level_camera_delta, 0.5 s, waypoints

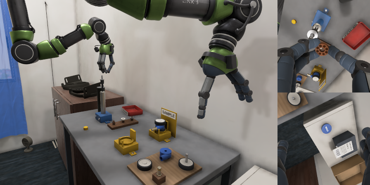R 232 126 439, 24 97 4, 93 -24 29, 126, tips 0 -75 146, 12 74 147, -12 74 147. L -179 80 946, -3 100 -5, 55 6 83, 12, tips 0 15 144, 12 -15 146, -12 -14 146. Base. Camera 366, 0 21 98, 100 -1 0

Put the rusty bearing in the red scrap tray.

R501501501 L597591579503490498488t500471483i500525487m500525488 B500500500
